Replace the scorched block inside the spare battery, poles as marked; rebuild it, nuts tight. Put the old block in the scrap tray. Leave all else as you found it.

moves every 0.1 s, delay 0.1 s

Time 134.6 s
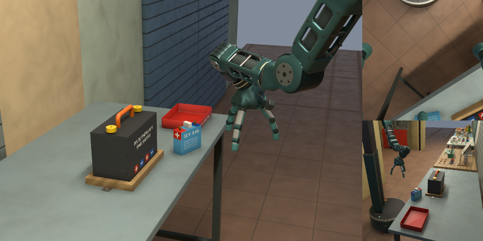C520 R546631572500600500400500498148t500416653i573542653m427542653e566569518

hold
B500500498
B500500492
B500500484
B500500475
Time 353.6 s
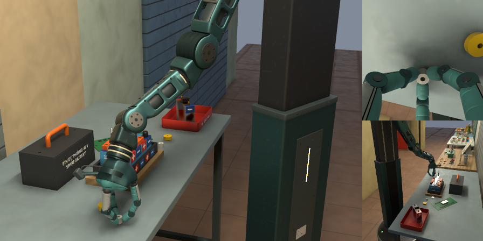C520 R460659515500600500548500588013t500485652i513508651m488507652e513569569

R496466527500506500500
R494465537501507500500
R492465541501507500500
R492466541500507500500
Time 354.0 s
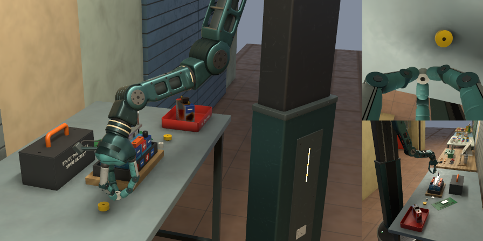C520 R458645526500600500556500583013t500485652i513508651m488507652e522575580

R492466541500506500500
R492466542501506500500
R492466542501507500500
R492466542501507500500
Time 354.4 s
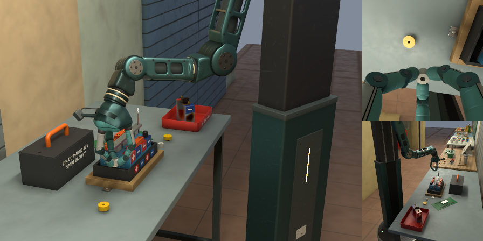C520 R455631544499600500563501577013t500485652i513508651m488507652e526577588

R492466541501507499500
R492467540500506499500
R492469539500506500500
R493476534501505500500
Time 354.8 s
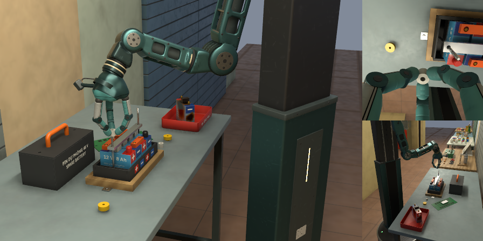C520 R453618559500600499570501571013t500485652i513508651m488507652e526578590

R494487526501504500500
R496497516501503500500
R498505508
R500508503
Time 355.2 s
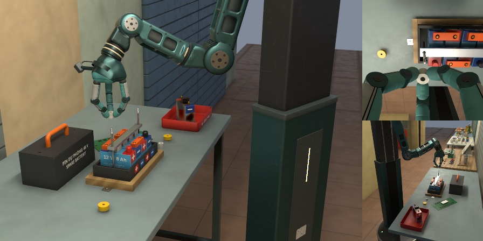C520 R450612571500600500575500566013t500485652i513508651m488507652e525577593

hold
hold
hold
R500505499
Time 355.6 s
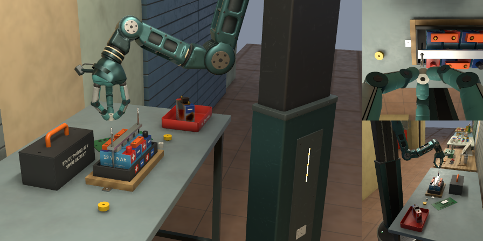C520 R450614572500600500575500567013t500485652i513508651m488507652e525577593

R500511499
R500514499
R500513499
R500510500
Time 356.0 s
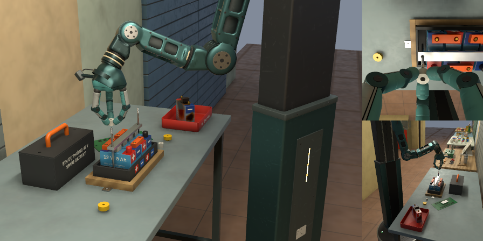C520 R450619571500600500575500567013t500485652i513508651m488507652e527578593

R500508500
hold
hold
hold
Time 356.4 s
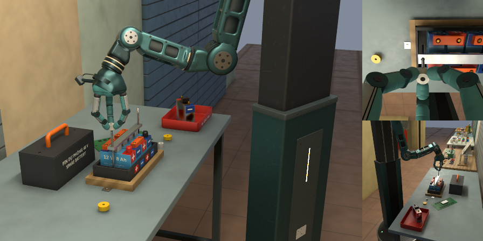C520 R450621571500600500575500567013t500485652i513508651m488507652e527578593

R500505500
R500510501
R501511501
R501508500
R500504500
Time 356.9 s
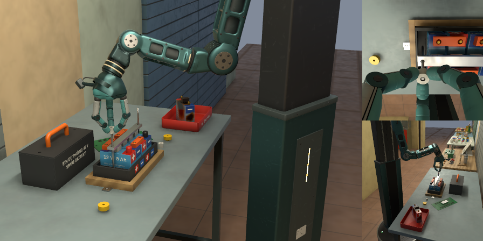C520 R450624571500600500575500566013t500485652i513508651m488507652e528578593

R500502500
hold
hold
R500505500t500507497i494496498
